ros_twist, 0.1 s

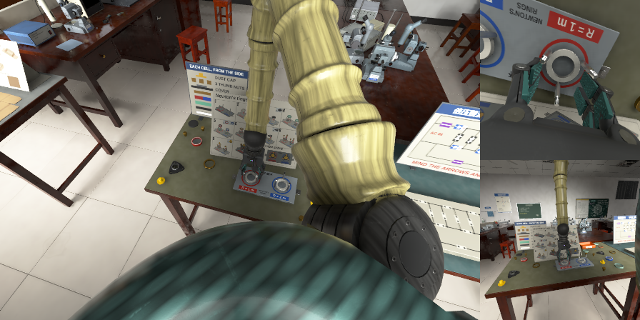R 492 -416 26, 0 0 -100, 81 59 0, 66. Base. Head -38 54. Camera 109 -47 832, 47 -36 -81, -62 -79 0

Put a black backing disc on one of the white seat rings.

twist: {linear: {x: 0.063, y: 0.008, z: 0.186}, angular: {x: 0.00, y: 0.00, z: 0.00}}
gripper: {position: 0.066}
cmd_vel: {linear: {x: 0.000, y: 0.000}, angular: {z: 0.00}}
head: {pan: 0.00, tilt: 0.00}
